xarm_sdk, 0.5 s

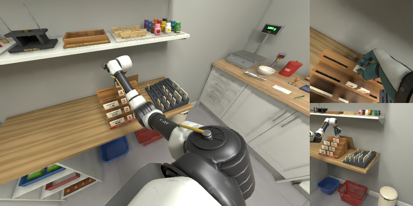R 690 -311 248, 12 20 -97, 95 -31 6, 2, tips 15 38 124, 24 55 125, 7 55 125, -10 42 56, -22 42 51. Base. Head -45 46. Camera 51 -61 686, 49 -49 -72, -70 -71 0
arm.set_servo_cartesian([689.7, -310.6, 248.5, 176.5, -13.0, 72.8])
arm.set_gripper_position(15)
arm.move_thumb(14.9, 37.9, 123.8)
arm.move_index(23.8, 54.8, 124.8)
arm.move_middle(6.5, 54.5, 125.1)
arm.move_ring(-10.0, 42.4, 55.9)
arm.move_little(-21.8, 41.8, 51.0)
base.move(0.0, 0.0, 0.0)
head.move(-44.8, 45.7)

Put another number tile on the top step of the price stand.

arm.set_servo_cartesian([689.4, -310.3, 247.9, 176.5, -13.0, 72.8])
arm.set_gripper_position(83)
arm.move_thumb(14.8, 34.4, 124.1)
arm.move_index(23.9, 59.4, 125.1)
arm.move_middle(6.5, 58.6, 125.1)
arm.move_ring(-10.1, 42.5, 55.7)
arm.move_little(-21.5, 41.8, 51.0)
head.move(-44.6, 45.7)
